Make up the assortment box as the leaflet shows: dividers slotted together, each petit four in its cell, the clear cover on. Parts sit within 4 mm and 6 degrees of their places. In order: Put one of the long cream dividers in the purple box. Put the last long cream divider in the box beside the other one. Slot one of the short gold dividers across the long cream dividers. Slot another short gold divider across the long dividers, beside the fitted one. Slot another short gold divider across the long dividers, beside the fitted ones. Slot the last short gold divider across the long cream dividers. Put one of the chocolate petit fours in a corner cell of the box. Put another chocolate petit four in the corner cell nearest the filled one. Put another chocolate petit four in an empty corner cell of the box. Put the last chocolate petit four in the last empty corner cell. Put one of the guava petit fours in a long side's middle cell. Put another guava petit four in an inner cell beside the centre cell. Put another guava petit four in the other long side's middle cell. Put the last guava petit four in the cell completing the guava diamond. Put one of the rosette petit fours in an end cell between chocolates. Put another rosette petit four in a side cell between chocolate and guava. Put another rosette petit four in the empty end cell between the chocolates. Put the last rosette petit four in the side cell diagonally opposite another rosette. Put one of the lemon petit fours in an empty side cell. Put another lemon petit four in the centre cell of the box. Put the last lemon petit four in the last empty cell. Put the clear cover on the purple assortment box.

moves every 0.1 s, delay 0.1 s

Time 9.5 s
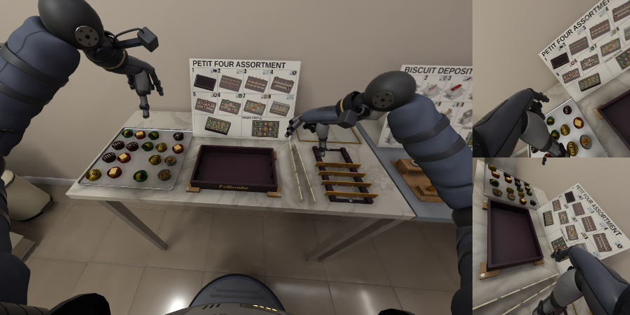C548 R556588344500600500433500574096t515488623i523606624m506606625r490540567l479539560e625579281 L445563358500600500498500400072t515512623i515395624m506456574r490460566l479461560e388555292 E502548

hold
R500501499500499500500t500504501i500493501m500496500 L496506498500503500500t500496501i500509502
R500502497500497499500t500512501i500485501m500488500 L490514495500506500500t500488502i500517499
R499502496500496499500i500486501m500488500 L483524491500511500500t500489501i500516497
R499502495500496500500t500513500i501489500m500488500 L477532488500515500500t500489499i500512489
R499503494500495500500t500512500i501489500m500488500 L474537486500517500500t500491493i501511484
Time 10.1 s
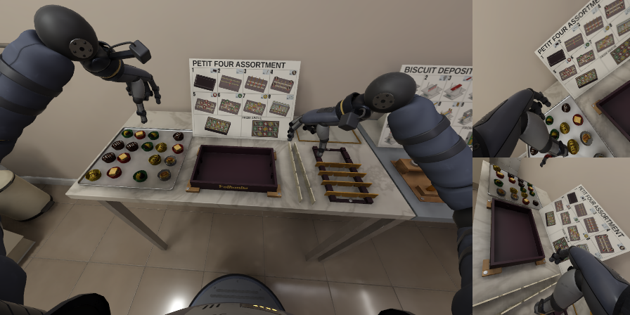C548 R556589343500600500430500571078t515499624i523590626m506594625r490540567l479539560e625579281 L440570355500600500486500401051t515501625i515413622m506456574r490460566l479461560e381560282 E502548

R500504492499493500500t500513500i500490500m500488500 L474538485500518500500t500489487i500504492
R500505491499492500500t500513500i500489500m500488500 L476535487500517499500t501489484i501503494
R500505491500492500500t500511500i500488500m500488500 L479532488500515499500t500493494i500502498
R499506491500491499500t500510500i500487500m500488500 L484524491500511500500t500492501i502510495m500500498r500500498l500499498
R499506491499491499500t500509500i500487500m500488500 L489515494500507500500t500498497i500500499m500500499r499500500l500499500
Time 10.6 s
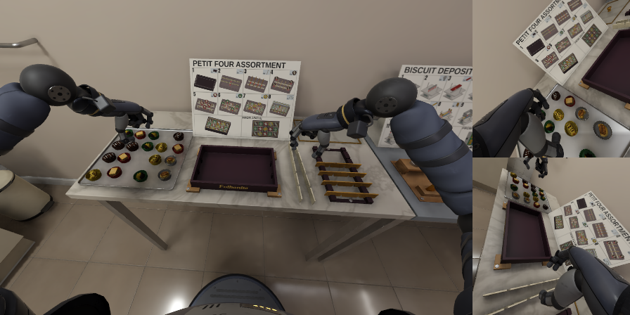C548 R556591339501600500421501561040t515518624i524572626m506575625r490540567l479539560e627580278 L427589348500600500457500410030t516485611i516423608m506456574r490460566l479461560e372562263 E502548

R500506491499491500500t500509500i500494500m500488500 L495507498t500495496i500503499m500500499r500500499l500500499
R500506490500491500500t500510500i500495500m501495500 L499503500500501500500t500502496i499496501m500500501r500500501l500500501
R499506490500491499500t500504500m500496500
R499505491500491499500t500504500m500498500
R499505491499491500500t500503499i499497499m500496499r500500499l500501499
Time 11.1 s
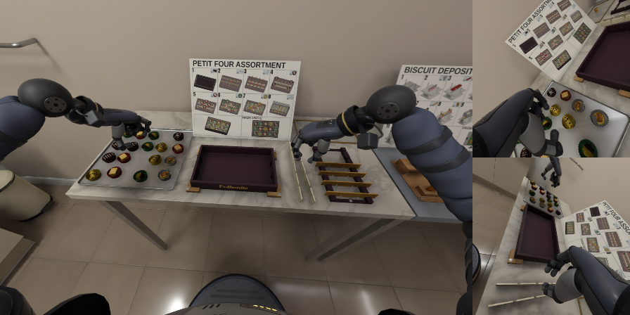C548 R555595334502600499412502547017t515530624i524561626m506562626r490540567l479539560e627581276 L425592347500600500453500412028t516483607i516423607m506456574r490460566l479461560e371562261 E502548

R500506490499491500500t500502500i500500499m500499500
R500506490500491499500i500501500
R499506490500492499500m500501500
R499506490499492500500l500500501
R499506491499491500500
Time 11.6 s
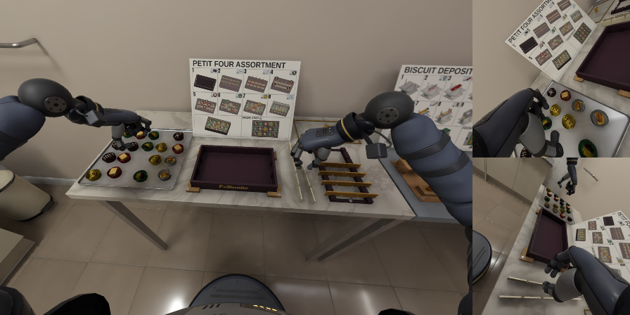C548 R555598329503600499406503533014t515532624i524562626m506561625r490540566l479539559e628582274 L425592347500600500453500412029t516484607i516423608m506456574r490460566l479461560e371562261 E502548

R499506491500491499500
R499506490500491499500
R499505490500491499500
R499506491500491500500
R500509492500493500500
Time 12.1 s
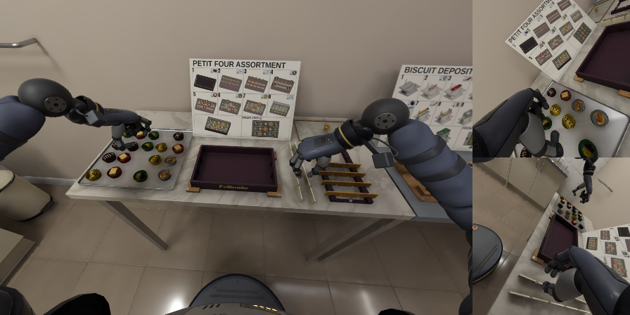C548 R555601324505600500401505516014t515532624i524562626m506561625r490540566l479539560e628584273 L425592347500600500453500412029t516484607i516423608m506456574r490460566l479461560e371562261 E502548

R500512493499494500500
R500513494499495499500
R499512495500495499500
R500511497
R500509499
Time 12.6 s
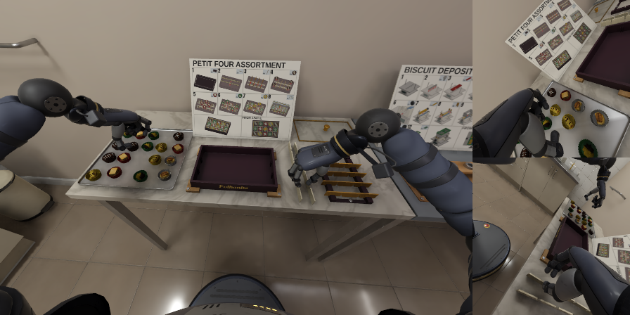C548 R555607320505600500400505506014t515532624i524562626m506561625r490540566l479539560e629586271 L425592347500600500453500412029t516484607i516423608m506456574r490460566l479461560e371562261 E502548

R500508500
R500507500
R500505500
hold
hold
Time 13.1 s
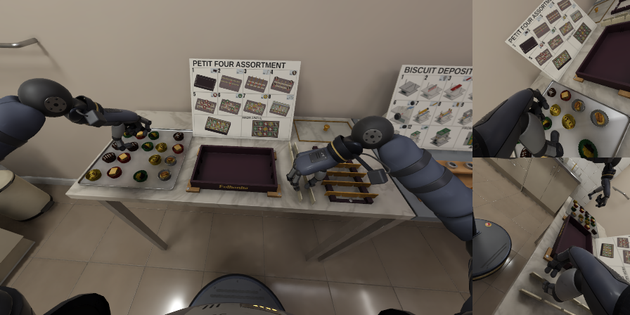C548 R555610320505600500400505506014t515532624i524562626m506561625r490540566l479539560e629586270 L425592347500600500453500412029t516484607i516423608m506456574r490460566l479461560e371562261 E502548

hold
R500506499
R500513500
R499516500500499501500
R499514500
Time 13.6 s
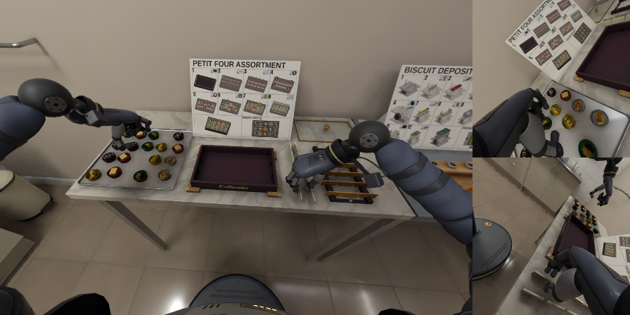C548 R554615320505600500400505505014t515532624i524562626m506561625r490540566l479539560e629588269 L425592347500600500453500412029t516484607i516423608m506456574r490460566l479461560e371562261 E502548

R500508500500500500500
hold
hold
Rt500505500i500495500m500496500
Ri500494500m500495500
Rt500505500i500494500m500495500
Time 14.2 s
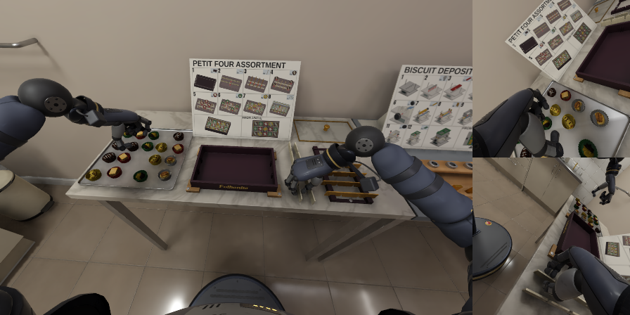C548 R554617320505600500400505505009t515535625i524559626m506559625r490540566l479539560e629589268 L425592347500600500453500412029t516484607i516423608m506456574r490460566l479461560e371562261 E502548

Rt500505500i500494500m500495500
Rt500505500i500494500m500495500
Rt500502500i500496499m500497500
Rt500507497i499496498m500498498l500500499
Rt501514494i498494496m500496496r500500497l500500497
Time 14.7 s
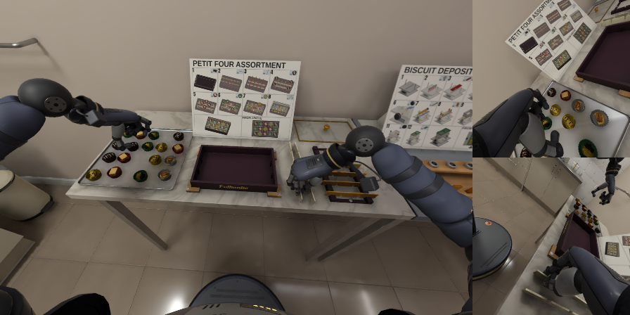C548 R554617320505600500400505505000t515537625i524551626m506553625r490540566l479539560e629589268 L425592347500600500453500412029t516484607i516423608m506456574r490460566l479461560e371562261 E502548

Rt502520492i498495497m499494496l501500497
Rt503518493r500500497
Ri498492497m499491497r500500497l501501498
Rm500491496l500500498
R500499500i498491496r500500497l500500498
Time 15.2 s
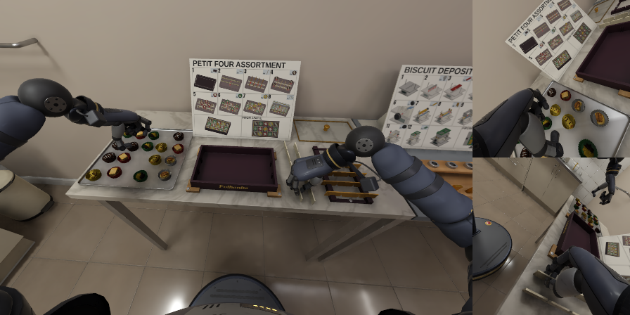C548 R554617320505600500400505505000t515540624i524553626m506554625r490540561l479540556e629589268 L425592347500600500453500412029t516484607i516423608m506456574r490460566l479461560e371562261 E502548

R500491500r500500497l500500498
R499480500
R496467501500502500500r500501498l500501498
R492460504500505500500
R482471508500511501500
